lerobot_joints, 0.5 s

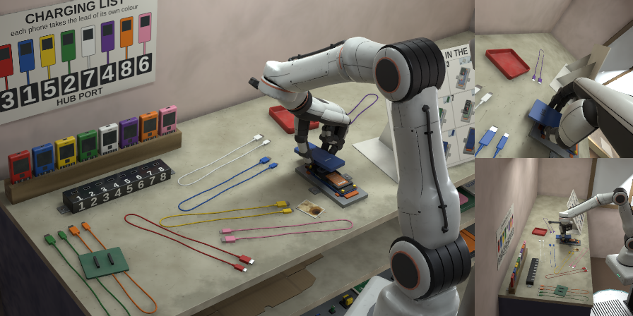R joints 27 19 106 -69 76 86, 461 -372 55, -12 -4 -99, -35 -93 8, 45, tips 18 37 176, 34 103 178, 10 105 179, -14 61 79, -31 59 72. Torso joints 421. Camera -144 1156 1139, 39 -72 -57, -85 -52 8
{"j1.pos": 26.5, "j2.pos": 19.4, "j3.pos": 106.2, "j4.pos": -69.2, "j5.pos": 76.2, "j6.pos": 86.3, "grip.pos": 33, "thumb_x.pos": 18.4, "thumb_y.pos": 37.3, "thumb_z.pos": 176.0, "index_x.pos": 34.5, "index_y.pos": 103.0, "index_z.pos": 178.2, "middle_x.pos": 9.9, "middle_y.pos": 104.6, "middle_z.pos": 178.6, "ring_x.pos": -14.1, "ring_y.pos": 61.4, "ring_z.pos": 79.5, "little_x.pos": -31.1, "little_y.pos": 59.5, "little_z.pos": 71.7, "t1.pos": 421.3}

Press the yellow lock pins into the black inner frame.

{"j1.pos": 28.1, "j2.pos": 20.0, "j3.pos": 103.4, "j4.pos": -60.0, "j5.pos": 74.1, "j6.pos": 80.3, "grip.pos": 22, "thumb_x.pos": 23.6, "thumb_y.pos": 75.2, "thumb_z.pos": 163.5, "index_x.pos": 32.1, "index_y.pos": 83.4, "index_z.pos": 173.8, "middle_x.pos": 8.7, "middle_y.pos": 83.9, "middle_z.pos": 172.0, "ring_x.pos": -14.2, "ring_y.pos": 61.5, "ring_z.pos": 79.4, "little_x.pos": -30.7, "little_y.pos": 59.5, "little_z.pos": 71.7, "t1.pos": 421.6}
